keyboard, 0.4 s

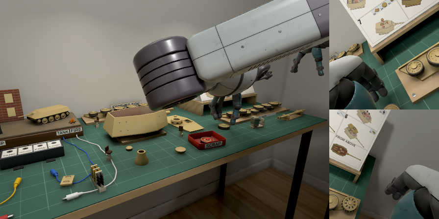R 719 110 1095, 0 100 0, -36 0 93, 119, tips 21 -14 152, 30 130 154, 6 130 155. L 258 283 855, 0 100 1, 53 1 -85, 58, tips 22 -19 153, 30 -97 155, 6 -97 155. Camera 331, 0 28 96, 100 -1 0

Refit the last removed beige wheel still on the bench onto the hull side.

L> a1 f23 w1
